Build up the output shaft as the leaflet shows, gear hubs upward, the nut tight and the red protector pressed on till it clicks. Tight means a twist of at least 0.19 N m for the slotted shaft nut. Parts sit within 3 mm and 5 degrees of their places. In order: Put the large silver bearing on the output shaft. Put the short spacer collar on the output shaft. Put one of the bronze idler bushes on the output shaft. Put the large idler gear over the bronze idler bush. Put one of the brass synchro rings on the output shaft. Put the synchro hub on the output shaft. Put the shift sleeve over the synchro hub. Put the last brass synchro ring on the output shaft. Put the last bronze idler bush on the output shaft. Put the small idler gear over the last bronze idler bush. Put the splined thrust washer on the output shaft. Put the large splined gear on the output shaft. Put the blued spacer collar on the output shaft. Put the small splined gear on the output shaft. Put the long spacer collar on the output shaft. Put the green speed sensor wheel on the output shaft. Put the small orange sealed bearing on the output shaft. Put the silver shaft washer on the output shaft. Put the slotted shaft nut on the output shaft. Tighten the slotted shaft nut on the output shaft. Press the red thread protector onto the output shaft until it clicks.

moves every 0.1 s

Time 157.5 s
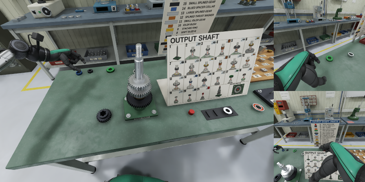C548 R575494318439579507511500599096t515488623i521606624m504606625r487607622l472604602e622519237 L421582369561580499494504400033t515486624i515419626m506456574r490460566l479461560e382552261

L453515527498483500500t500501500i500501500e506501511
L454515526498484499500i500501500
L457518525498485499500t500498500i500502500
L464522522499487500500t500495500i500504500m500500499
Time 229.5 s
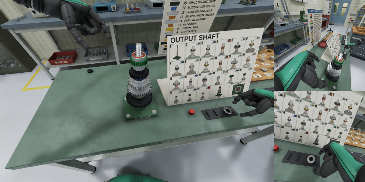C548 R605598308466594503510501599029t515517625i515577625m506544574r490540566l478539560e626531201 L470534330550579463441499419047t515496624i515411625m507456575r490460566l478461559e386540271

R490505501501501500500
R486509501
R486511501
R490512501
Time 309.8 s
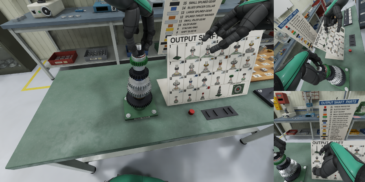C548 R550534321439579507511500599032t516515625i515579626m506544574r490540566l479539560e625530231 L501535319500600499443499418030t521475624i524430625m505429624r490460563l479461557e403509283

L501499499500437500500t493498501i500503501m502503501
L500499500501445501500t495497500i500504500
L500499500501485501500t500496499i499502499m500502499
L500500500500530501500t502486496i499505498m499506497r500499498l500500498e481515497
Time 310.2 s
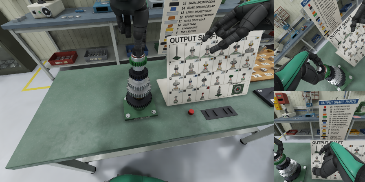C548 R550534321439579507511500599032t516515625i515579626m506544574r490540566l479539560e625530231 L501535319501600500485500401027t516474624i524433625m506430625r490460566l479461559e412500284

L498500500500556501500t503478493i498509498m499510496r500500497
L497500500501562500500t501476492i499510498m500512496r500500497l501500497e471530495
L498500501501563500500t497477492i499510497m500513496r500500497
L498499502500563500500t494479493i499510497r500500497l501499498
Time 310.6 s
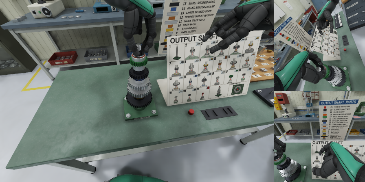C548 R550534321439579507511499599032t516515625i515579626m506544574r490540566l479539560e625530231 L501536319499600500416499446019t524468623i524436624m505432625r490460562l479461556e402511283

L498499503499563499500t491481493r500500497l501500498
L497499504499560499500t495487496i499505499m500509497l500500498
L497499506500547498500t496498499i500498500m500502499r500500501l500500501e522513517
L498499506500533499500t498506501i500496501m500498500e519505512
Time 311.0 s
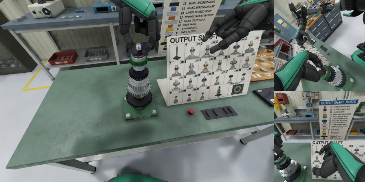C548 R550534321439579507511499599032t516515625i515579626m506544574r490540566l479539560e625530231 L501536318500600500401500516012t530462621i523437624m505434624r490460561l479460555e408520290

L499499504500524500500t495508502i500496501m500497501
L499500503499521500500t494509502i500497500m500496500
L499502502499521500500t494507502i500498500m500497500
L500502502499516500500t496505501i500498500m500497500
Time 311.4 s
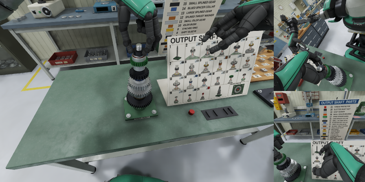C548 R550534321439579507511500599032t516515625i515579626m506544574r490540566l479539560e625530231 L501536319500600500410500544026t526472623i524431625m505429625r490460562l479460556e414521293

L501500500500489501500t497503501i500499500
L501499499500459501500t497502500m500501500e472490484
L499499498500442500500m500501500
L499499498500439500500
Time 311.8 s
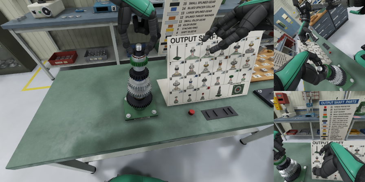C548 R550534321439579507511500599032t516515625i515579626m506544574r490540566l479539560e626530231 L501536319499600500401499490029t523474623i524431625m505429625r490460562l479460556e407519288

L501500499500438500500t499501500r500500501l500501501e482478481
L502500500500437500500t498501500i500499500
L501500499500437500500r500500501
L501498499501438500500t493501501i500501501m501502501r500500503l500500503e520465498
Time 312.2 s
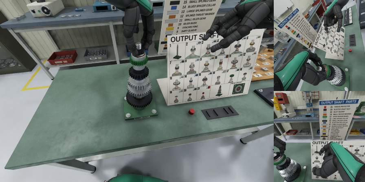C549 R550533321439579507511500599032t516515625i515579626m506544574r490540566l479539560e625530231 L501535319500600499444499417031t521475623i524430625m505429625r490460563l479461557e403508282

L501499499501438500500t493498501i500503501m501504501
L500499500501441501500i500504500m501505500
L500500500500461501500t498496500i500504499m500500499e531477503
L500499500500484501500t501492498i499505499m500505498r500500499l500500499
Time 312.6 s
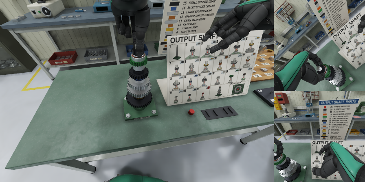C548 R550534321439579507511500599032t516515625i515579626m506544574r490540566l479539560e625530231 L501536319501600500507500400027t515474625i524433625m506431625r490460566l478461560e415497284

L499499499500497501500t502483495i499508498m499510497r500500497l501500497
Lt502482495i499508498m499510497
Lt502483495i499509498m499510497r500500497l501499497
Lt501492498i499504499m500505498r500500499l500499500
Lt500501500i500499500m501500500r500500502l500500502
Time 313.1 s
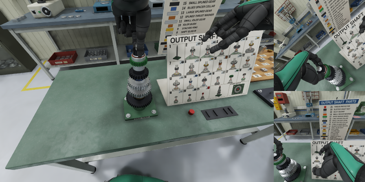C548 R550534321439579507511500599032t516515625i515579626m506544574r490540566l479539560e625530231 L501536319500600500507500400025t516473624i524434625m506432625r490460562l479460556e417496284

Lt500501500m501499500r500500502l500500502
Lt500502500i500498500m500498500l500501501
Lt500502500i500498500m500498500
Lt500503500i500497500m500497500
Lt500506500i500493500m500495500r500500501l500500501
Lt499505500i500494500
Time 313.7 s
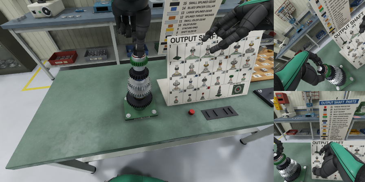C548 R550534321439579507511500599032t516515625i515579626m506544574r490540566l479539560e625530231 L501536319500600500507500400035t516478624i524428625m507427626r490460564l479461558e417496284

Lt499504500i500497500r500500501
Lr500500501
Lt500500501i500501500m500501500
L500500500500500501500t500499500
L499500499t500494500i500506500m500506500
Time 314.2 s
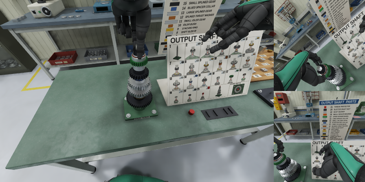C548 R550534321439579507511500599032t516515625i515579626m506544574r490540566l479539560e625530231 L501536319499600500507500400039t515480625i524426625m507426626r490460566l478461559e417496284

Lt500489500i500511500m500511500
Lt501490498i499505499m500505498
L500499500t502478493i498510497m499510496r500499498l500499498
Lt504467486i497516495m499516493r500500497l501500497
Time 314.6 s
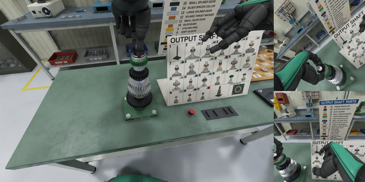C548 R550534321439579507511500599032t516515625i515579626m506544574r490540566l479539560e625530231 L501536319499600500507500400025t515472624i523432625m506432625r490460564l478460558e417496284

Lt504465485i498518494m499517493l501499497
Lt504464484i498520493m499519492r500500497l501499498
Lr500500497l500500498
Li497519494l500500498
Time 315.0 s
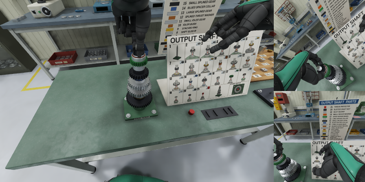C548 R550534321439579507511500599032t516515625i515579626m506544574r490540566l479539560e625530231 L501536319499600500507500400023t515471624i524433625m505432625r491460561l479460555e417496284

Lt503466485i497517494m500518493r499500497l500500498
Lt503468487i497516495m500516494l500499498
Lt503470488i498515495r500499497l500499498
Lt502472489i498514496m500515494r500499498l500499498
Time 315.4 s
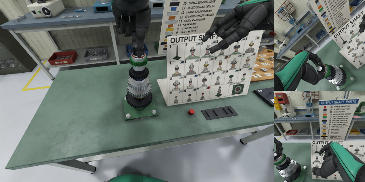C548 R550534321439579507511500599032t516515625i515579626m506544574r490540566l479539560e625530231 L501536319499600500507500400024t515472624i524433625m506432625r490459558l478459552e417496284

Lt502473490i498513496m500514495
Lt502474490r500499499
L499499500500501500500t502475491m500513495
L499499500500506500500i498512496r500498499
L499499500500511500500t501475491
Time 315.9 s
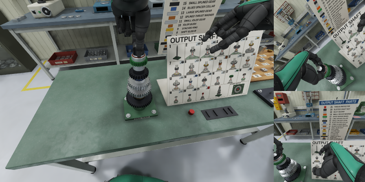C548 R550534321439579507511500599032t516515625i515579626m506544574r490540566l479539560e625530231 L500536319499600500502500400024t516472624i524433625m506432625r490458556l478459551e416496284

L499499500500514500500
L500499500500515500500
L500499500500515500500t498473490i498514496
L500499500500515499500
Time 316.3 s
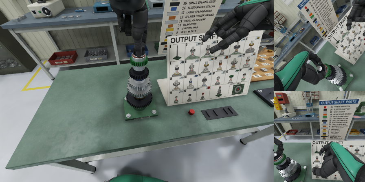C548 R550534321439579507511500599032t516515625i515579626m506544574r490540566l479539560e625530231 L500536319499600500482500402024t519472624i523433625m506433625r490457556l478459551e412499283

L500499500500515499500t496472489i498515496m500513495
L500499499500515500500t495472489
L500499499500512500500t493472489
L500499499500509500500m501512495
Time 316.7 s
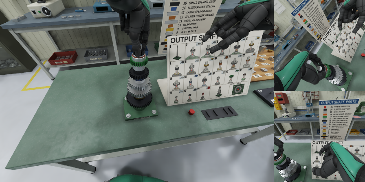C548 R550534321439579507511500599032t516515625i515579626m506544574r490540566l479539560e625530231 L500536319499600500465500406023t521472624i523432625m505434625r490457556l478459551e408503283

L500499499500499500500t492472489
hold
Lt491472489
hold
Lt491472489i499514496
hold
Rt499497501i501504501m499500505 Lt490473489
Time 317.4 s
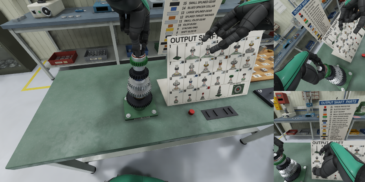C548 R550534321439579507511500599032t516515625i515579626m506544574r490540566l479539560e625530231 L500536319499600500468500405024t519472624i524433625m506433625r490457556l478459551e408503283

Rt499489501i503513501m499505523
Rt500480500i505517500m499528544
Rt500478498i506520498m499551543 Lt489473489
Rt500485497i506514497m500554525
